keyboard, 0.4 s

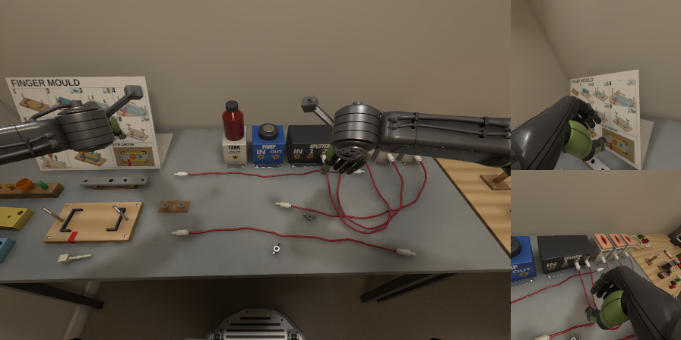R 193 414 357, -17 98 7, 75 9 66, 25, tips 15 27 125, 21 67 125, 4 67 125, -12 67 122, -27 69 110. L -364 357 435, -8 89 46, 75 36 -56, 25, tips 15 -27 124, 21 -66 125, 4 -67 125, -12 -67 121, -27 -69 109. Base. Head 0 50. Camera 576, 0 77 64, 100 0 0

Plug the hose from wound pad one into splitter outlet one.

R> a46 f26 s11 i1 q15 l3
